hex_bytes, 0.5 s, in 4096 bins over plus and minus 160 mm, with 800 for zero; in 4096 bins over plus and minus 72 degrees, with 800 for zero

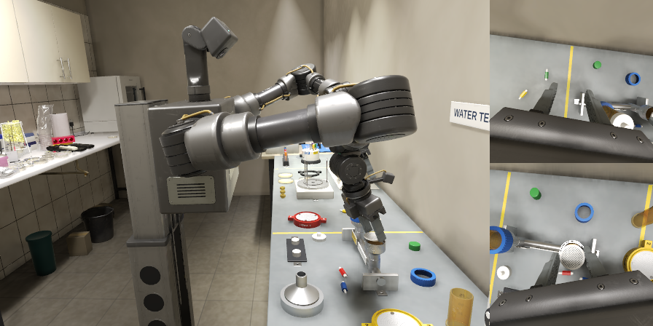R 323 402 808, 39 92 10, 27 -1 -96, 46. L 416 319 1090, 39 92 -8, -21 0 -98, 52. Base. Camera 541, -1 23 97, 100 6 0

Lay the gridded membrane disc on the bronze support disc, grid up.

7F57FC8728008008009B8800800800800800800873800800800
